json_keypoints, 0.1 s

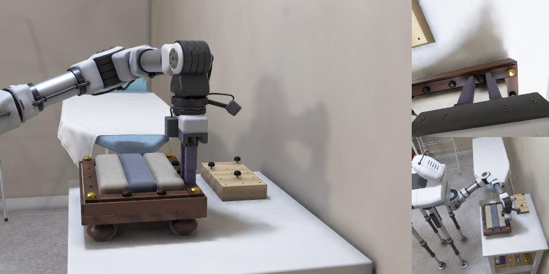R 675 -201 99, 0 0 -100, 0 -100 0, 26. Base. Camera 464 -1185 384, 24 95 -20, 97 -24 2
{"arm": {"points": [675.4, -200.6, 218.9, 675.2, -177.9, 98.8, 675.3, -223.4, 98.9]}, "base": [0.0, 0.0, 0.000]}

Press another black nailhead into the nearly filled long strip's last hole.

{"arm": {"points": [675.3, -200.6, 219.0, 675.1, -177.9, 99.0, 675.2, -223.5, 99.0]}}
